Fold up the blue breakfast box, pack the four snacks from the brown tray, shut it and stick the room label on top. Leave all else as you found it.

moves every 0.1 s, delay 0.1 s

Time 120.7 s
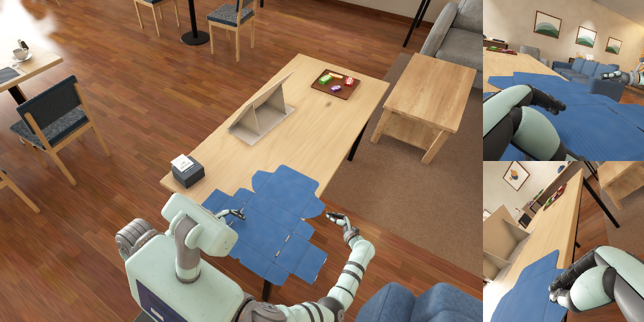C550 R593786409416509554554530579000t512535604i518542606m503542605e571771309 L494795399574547453440517422078t513507604i517418606m504414605e396800354

L500514498500500500500
L499509498505500497500e495499497
L498502498509500494500e489497500
L497501497510500494500t498500500
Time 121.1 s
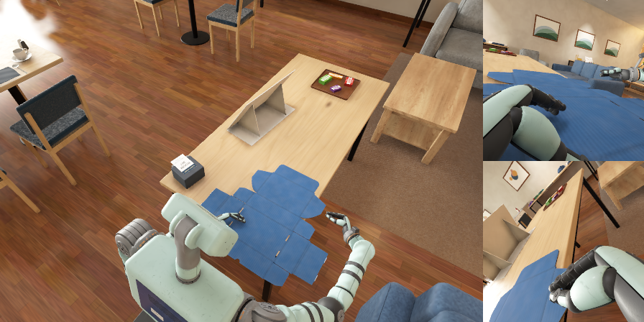C550 R593785409416509554554530579000t512535604i518542606m503542605e571771309 L494798399577547457441527424078t516506604i517418606m504414605e393799353

L497501497510500493500t497500500
L498500497511500493500t495501500
L498500497511500493500
L498500497511500492500t494502499
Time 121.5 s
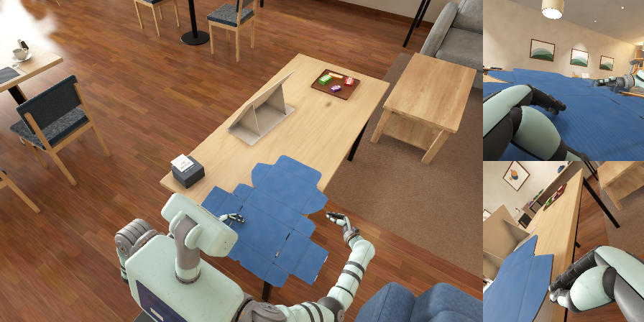C550 R593786409416509554554530579000t512535604i518542606m503542605e571771309 L493798398582544464445544429077t515505605i517418606m504414605e391799350

L498500498510500493500
L499500499506500496500t494502498
hold
Lt494502499
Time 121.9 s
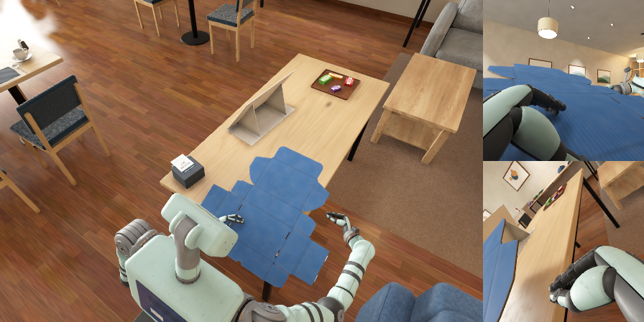C550 R593785409416509554554530579000t512535604i518542606m503542605e571771309 L493799397584543467447552432078t513507603i517418606m504414605e391799348

L499499500t495501499
R497496500500500499500 Lt495500499
R492486500504497496500 L499500500500500500500t496499499
R485478502507494493500 L499500500499500501500t496498500
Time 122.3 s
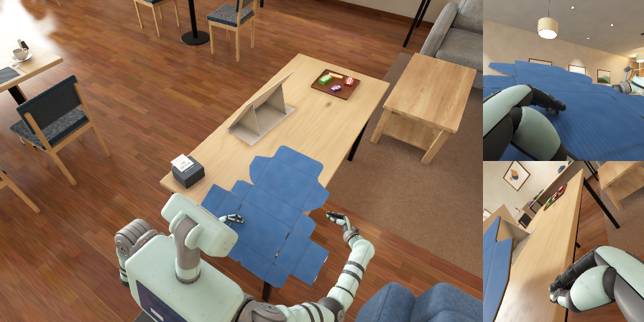C550 R592783409415510552553526581000t512535604i518542606m503542605e571771308 L493799397584543467447552432079t512508603i517418606m504414605e391799348

R478483509505495494500 L500500500498500501500t496497500m499500500
R473492515 L500500500499500501500t496496501
R471496518 L501500501499500501500t497495501
R471497518 L501500501498500501500
